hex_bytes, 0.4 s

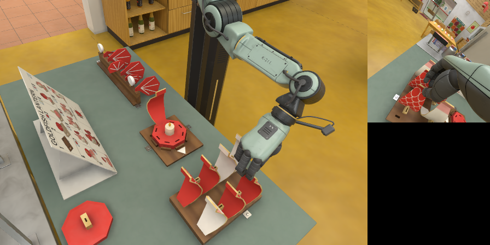R 229 604 390, -4 100 -3, -80 -5 -60, 15, tips 19 39 149, 30 73 150, 8 73 150, -13 48 80. Base. Camera 1584, 4 73 68, 100 -6 0

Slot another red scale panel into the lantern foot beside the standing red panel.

80880C8CC81D7F5800FA980085A8028007B38008007A3802800800800800800800
